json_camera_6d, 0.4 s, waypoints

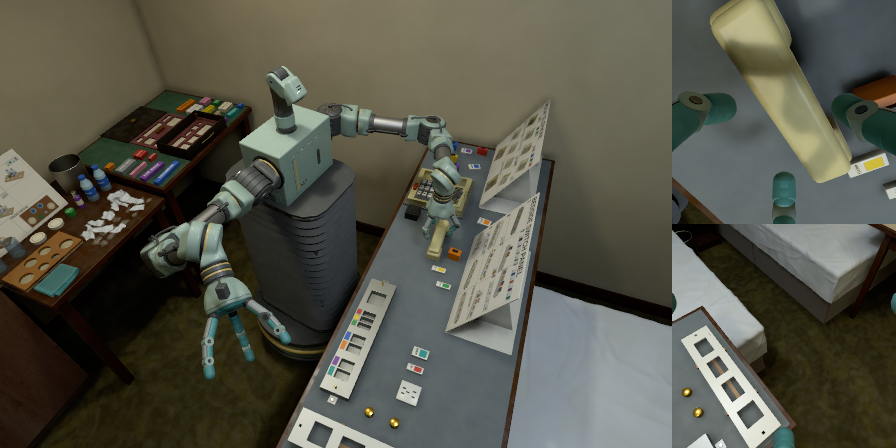R -165 246 815, 41 89 -22, -86 46 24, 142, tips 0 -82 147, 71 41 147, -71 41 147. L 351 20 1505, 5 70 72, 92 24 -30, 71, tips 0 43 147, 38 -22 146, -38 -22 147. Base. Camera 1182, -6 -70 -71
{"right": {"position": [-0.165, 0.246, 0.815], "rotation": [-0.308, -0.088, -0.947, -0.858, 0.456, 0.236], "gripper": 0.142, "thumb": [0.000, -0.082, 0.147], "index": [0.071, 0.041, 0.147], "middle": [-0.071, 0.041, 0.147]}, "left": {"position": [0.351, 0.020, 1.505], "rotation": [0.378, -0.678, 0.630, 0.924, 0.238, -0.299], "gripper": 0.071, "thumb": [0.000, 0.043, 0.147], "index": [0.038, -0.022, 0.146], "middle": [-0.038, -0.022, 0.147]}, "base": [0.000, 0.000, 0.000]}

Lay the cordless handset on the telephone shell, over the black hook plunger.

{"right": {"position": [-0.165, 0.247, 0.815], "rotation": [-0.307, -0.088, -0.948, -0.858, 0.456, 0.236], "gripper": 0.142, "thumb": [0.000, -0.082, 0.147], "index": [0.071, 0.041, 0.147], "middle": [-0.071, 0.041, 0.147]}, "left": {"position": [0.356, 0.038, 1.527], "rotation": [0.387, -0.677, 0.626, 0.921, 0.244, -0.304], "gripper": 0.071, "thumb": [0.000, 0.043, 0.146], "index": [0.038, -0.021, 0.146], "middle": [-0.038, -0.022, 0.147]}, "base": [0.000, 0.000, 0.000]}
